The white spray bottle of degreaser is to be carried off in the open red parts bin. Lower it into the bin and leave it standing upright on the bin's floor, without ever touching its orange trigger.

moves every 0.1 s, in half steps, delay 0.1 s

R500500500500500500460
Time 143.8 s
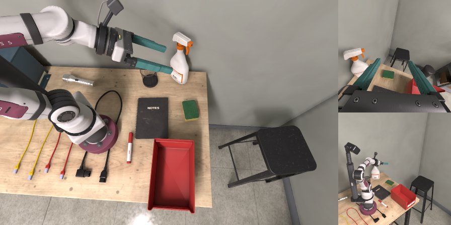C565 R498585333585551512520488403080

R504506507499500503460
R506518517500502504462
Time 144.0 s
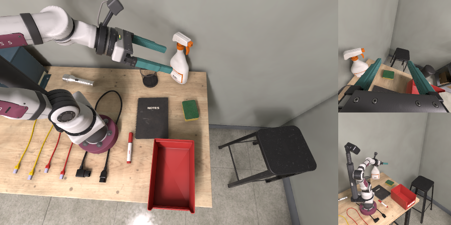C565 R498585333585551512520488403069

R512534534500504509500
R517550552500504513500
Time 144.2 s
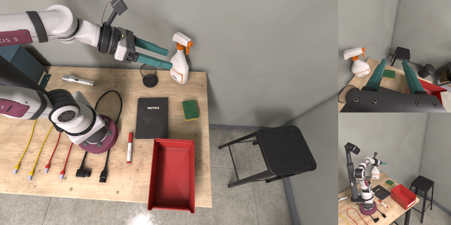C565 R499588336584553511520488403040

R516558570500504513500
R514562582499504512500
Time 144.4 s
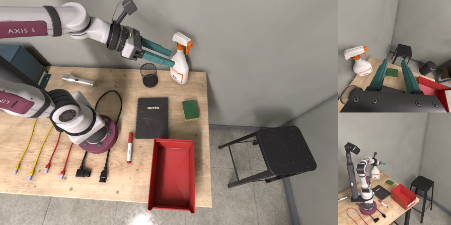C565 R501594342582557509518489402038

R504560594501504506500
R493554599505500502500
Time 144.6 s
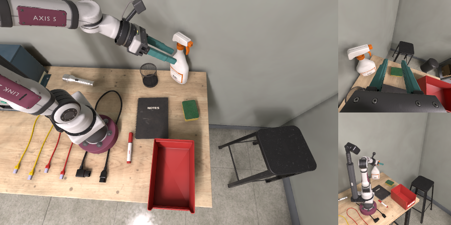C565 R503600351580560507517489402038

R482548600510496497500
R473544600512496497500
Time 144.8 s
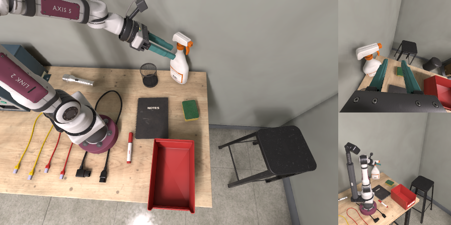C565 R501606362580560508516491402038

R471544595513496496500
R475548586513498494500
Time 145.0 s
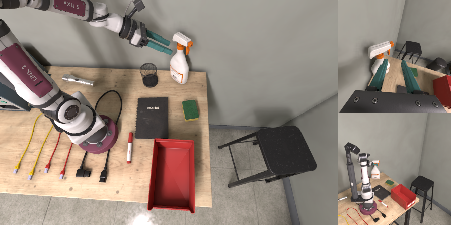C565 R498612375581557511517495402038

R487544564509500496500
R497536539507500496500
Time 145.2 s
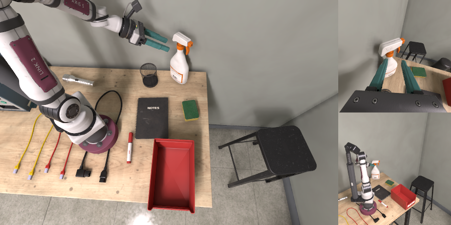C565 R496617382582555512516498401038

R501524520504500500500
R502510508503500501500
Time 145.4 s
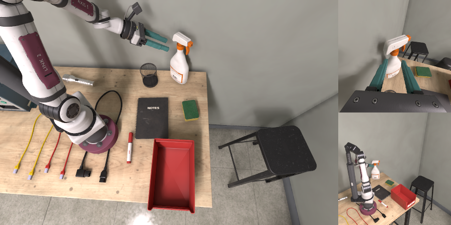C565 R496620384583554513516500401038

hold
hold
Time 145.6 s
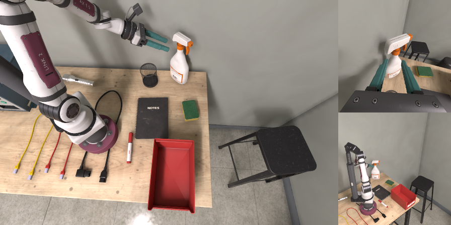C565 R496620385583554513516500401038

hold
R509506500
R521514501
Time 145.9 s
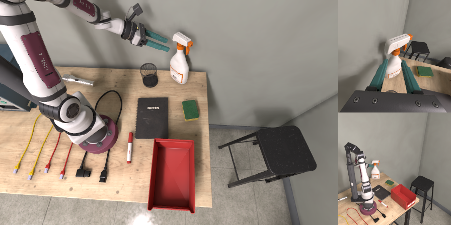C565 R496620385583555514516500401038

R533522504
R544528508
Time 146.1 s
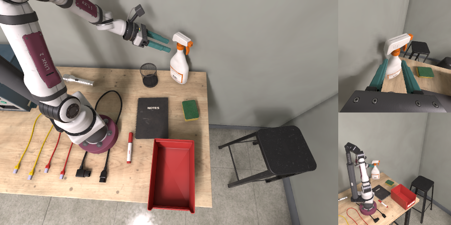C565 R499622385583555514516500401038

R544528508
R538524506
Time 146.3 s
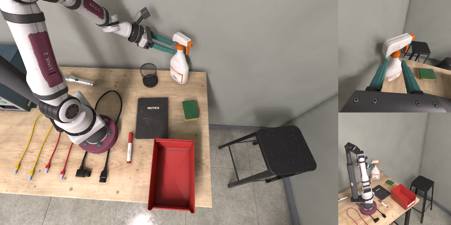C565 R503624386583555513516500401038

R531520505500498500500
R525518506
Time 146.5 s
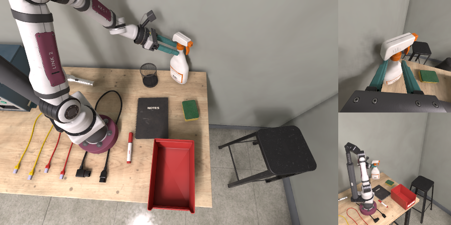C565 R508628386583555513516500401038

R520512504
R514510502
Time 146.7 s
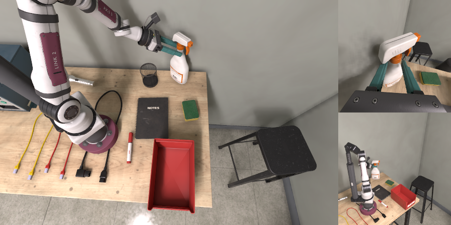C565 R511629387582555514517500401038

R510506502
hold
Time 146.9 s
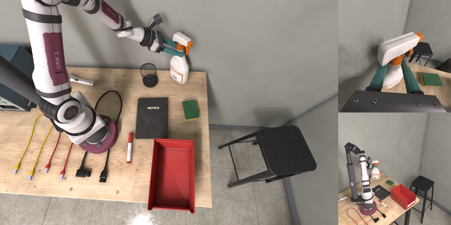C565 R512630387582555514517500401038

hold
R500498500500500500462
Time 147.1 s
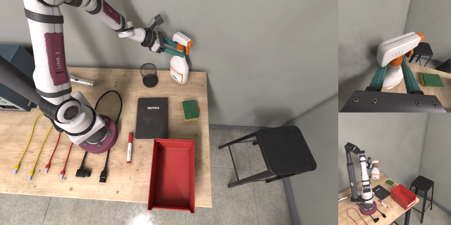C565 R512631387582555514517500401038

hold
hold
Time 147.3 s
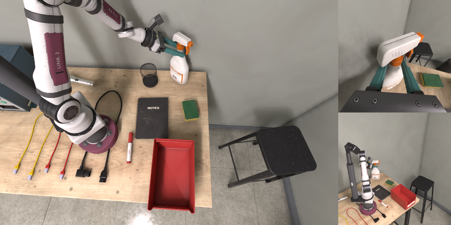C565 R513630387582555514517500401030

hold
hold
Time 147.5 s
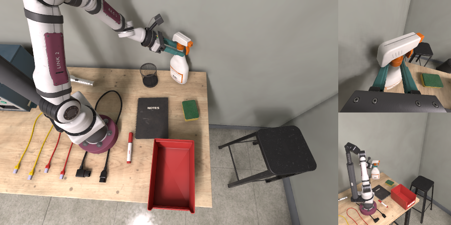C565 R513630387582555514517500401030

hold
R498486501
R498468501
R500440500501502497500
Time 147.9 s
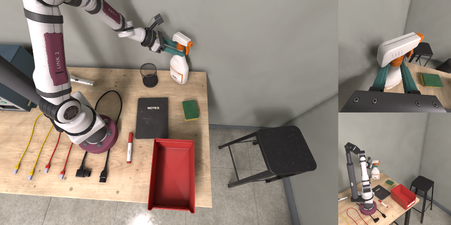C565 R512630387582555514517500401030

R500416500501506497500
R499402498502510499500
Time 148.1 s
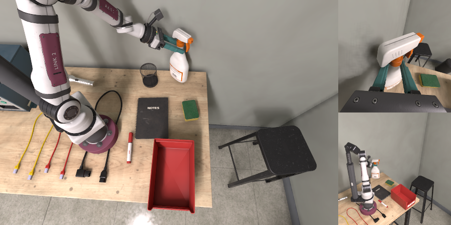C565 R512622387582555512515499401030

R501396493504514498500
R503398474503520496500
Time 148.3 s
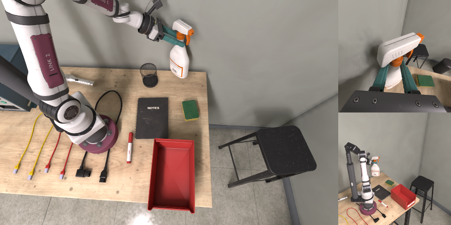C565 R512612386583556509511499401030

R505404451503524496500
R506422426501526497500
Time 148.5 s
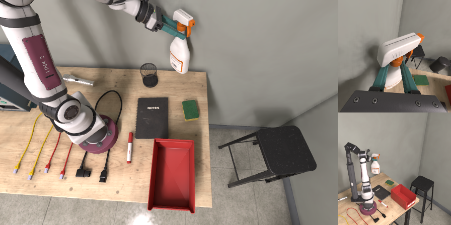C565 R512604384583555504505499400030

R507444405501528497500
R508466394501532497500
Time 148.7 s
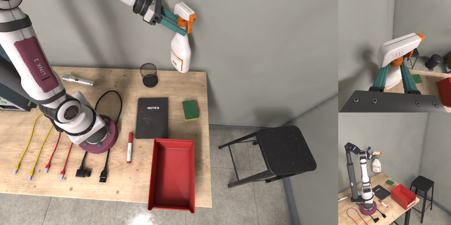C565 R513594374583555494493499400030

R507482387501534497500
R505492384501536497500
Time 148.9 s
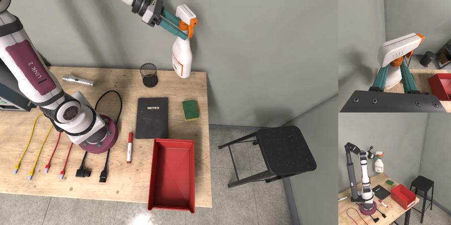C565 R514592362582555484482499402030

R504496385501536497500
R499496385500536500500
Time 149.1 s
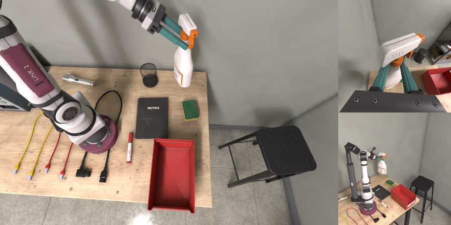C565 R514592350580555474469500405030

R496496384500538500500
R497496385501538497500
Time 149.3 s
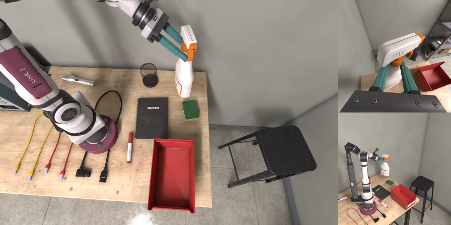C565 R514592341576555467460499408030

R495494385501538497500
R493494385499538498500
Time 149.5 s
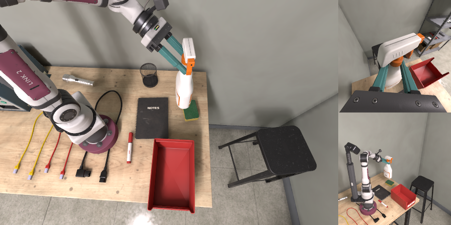C565 R514592325570555455445500416030

R489496387497536499500
R487496388499534498500
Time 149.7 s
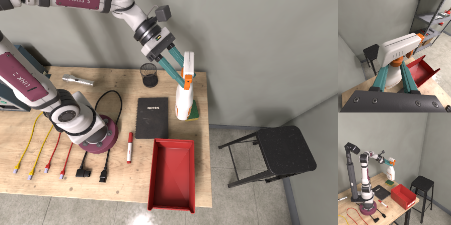C565 R513592313563555445434500424030

R485494387499534498500
R483494388498534496500
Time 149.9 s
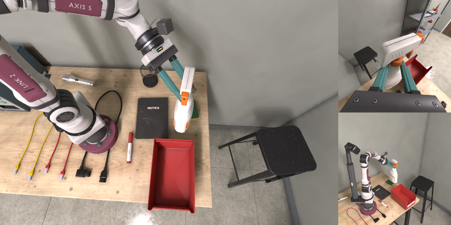C565 R512592301556556438426500433030

R481496389498530496500
R477496389497528499500
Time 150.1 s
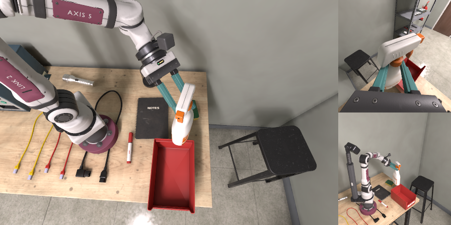C565 R510592289548555432418500442030

R474498392497526499500
R475504403497522499500
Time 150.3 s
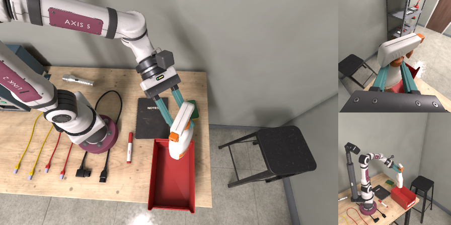C565 R507592277541555427413500451030

R475510417499516498500
R481516443499512498500
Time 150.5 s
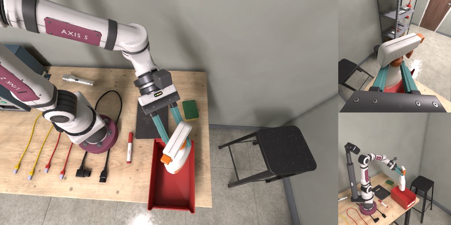C565 R505593269537555425410500455030

R490518470498508501500
R496510487
